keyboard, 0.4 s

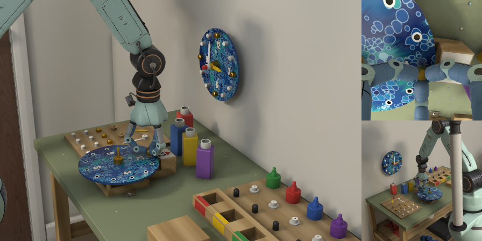R -76 710 1393, 1 100 0, 99 -1 11, 10, tips 0 -13 133, 11 7 133, -11 6 132. Base. Camera 779, 0 41 91, 100 -1 0

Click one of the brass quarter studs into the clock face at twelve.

> a4 f3 s3 x10 thumb 0 0 -1 index -1 -1 -2 middle 1 -1 -1
